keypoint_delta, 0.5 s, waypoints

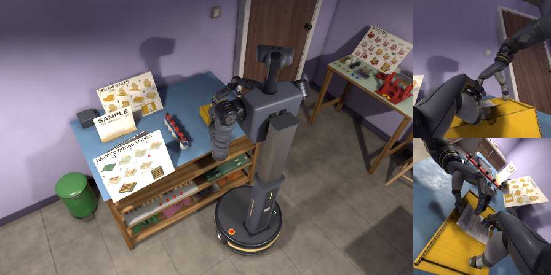R 108 1478 1690, -5 99 9, -94 -2 -33, 81, tips 15 -2 124, 21 94 125, 4 94 125, -13 95 122, -28 95 107. L 95 1463 1616, 34 44 83, 34 77 -55, 25, tips 13 -24 124, 21 -64 125, 4 -64 125, -13 -65 121, -27 -67 109. Base. Camera 2397, 0 74 67, 100 0 0

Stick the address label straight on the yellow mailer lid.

R500512500490498494518502505t500504500i500500499m500500500r500500500l500500500 L502500493500498502502505497t506497501i500500500r500500500l500500500 B500500500
